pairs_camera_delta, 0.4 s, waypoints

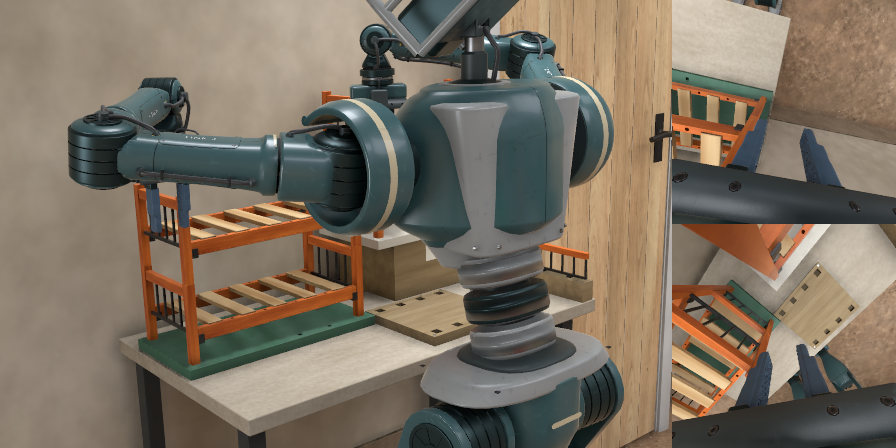R 88 -161 1785, 4 97 23, 100 -5 2, 30. L -277 -3 1470, 3 97 23, -79 16 -59, 40. Base. Camera 1406, -4 -97 -23

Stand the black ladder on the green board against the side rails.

R: position x=+129 y=-9 z=+67 rotation rx=+1.1 ry=+19.2 rz=+4.4 | L: position x=+0 y=+0 z=+0 rotation rx=+0.0 ry=+0.0 rz=+0.1
